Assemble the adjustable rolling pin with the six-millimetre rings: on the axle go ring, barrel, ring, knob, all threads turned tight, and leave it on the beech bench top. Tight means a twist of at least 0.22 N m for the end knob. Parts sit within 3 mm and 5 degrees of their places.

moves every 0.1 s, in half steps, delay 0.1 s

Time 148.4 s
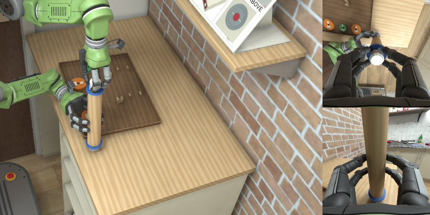C545 R482787507567497426426500433037t519474646i518527646m482527646r482474646e399755499 L483742507501600500556499417026t518521646i518479646m482479646r482522646e421702547

L499498501500382500500e500498500
L499498501499380499500e500502500
L497498500499380499500e500500500
L496498501497380500500e500500500
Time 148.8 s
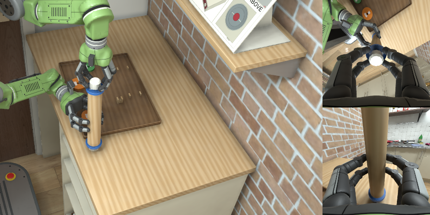C545 R482787507567497426426500433037t519474646i518527646m482527646r482474646e398755498 L483742507501600500599499489026t518521646i518479646m482479646r482521646e421702547

L497500503499382501500e501500501
L499500501500382500500e501498499
L499500501500380500500e501498499
L497498500499380499500e500500500
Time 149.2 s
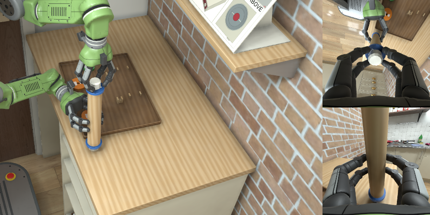C545 R482787507567497426426500433037t519474646i518527646m482527646r482474646e398755499 L483742507501600500573499568026t518521646i518479646m482479646r482521646e421702547

L497498500497382500500e500500500
L497498500497382500500
L497500503500380500500e504504499
L497500503500380500500e503498500
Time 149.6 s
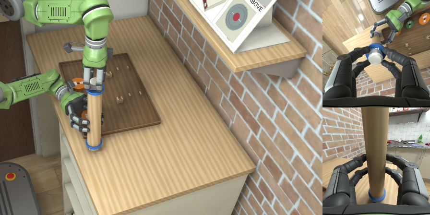C545 R482787507567497426426500433037t519474646i518527646m482527646r482474646e398755499 L483742507501600500496500600026t518521646i518479646m482479646r482521646e421703547

L499498501500382500500e501496501
L499500501499382499500e501500501
L499498501499382499500e501502499
L497498500497380500500
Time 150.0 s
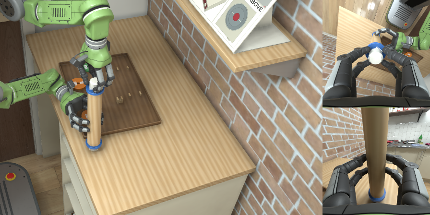C545 R482787507567497426426500433037t519474646i518527646m482527646r482474646e399755499 L483742507501600501429500570026t518521646i518479646m482479646r482521646e421703547

L497498500497380500500
L499498501499406499500
L497500503500454500500
L496500501500488500500
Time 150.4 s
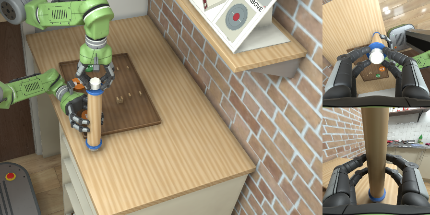C545 R482787507567497426426500433037t519474646i518527646m482527646r482474646e399755499 L483742507501600500401501486026t518521646i518479646m482479646r482521646e422706546

hold
hold
hold
hold
L499502501
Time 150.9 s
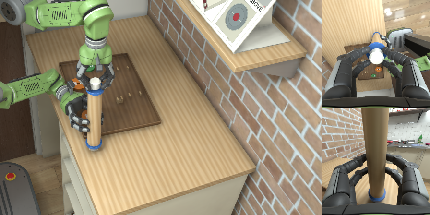C545 R482787507567497426426500433037t519474646i518527646m482527646r482474646e399755499 L483742507501600500402501481026t518521646i518479646m482479646r482521646e422706546

L499504501
hold
hold
hold
L497498503500502500500t500496500i500504500m500504500r500496500
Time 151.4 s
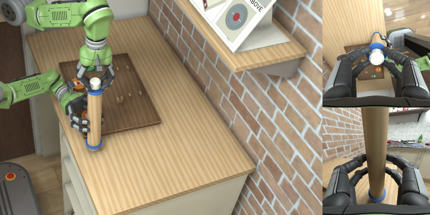C545 R482787507567497426426500433037t519474646i518527646m482527646r482474646e399755499 L483743507501600500402501481026t518521646i518479646m482479646r482521646e422707546

L497498503500504500500t500490500i500509500m500510500r500490500
L497498500500504500500t500497499i500505499m500505499r500495499
L497500500500504500500t500491496i500515494m500515494r500485494
L499500501500506500500t500485492i500523488m500522488r500478488
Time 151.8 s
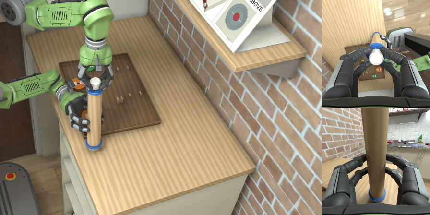C545 R482787507567497426426500433037t519474646i518527646m482527646r482474646e399755499 L483743507501600500401501484016t518516646i518484646m482486646r482515646e422706546

L497498503500512500500t500488494i500518491m500516492r500484492
L497496503500522500500t500486494i500520491m500514493r500485493
L499496501500536500500i500520491
Re500502500 L497496500500566500500e496482501
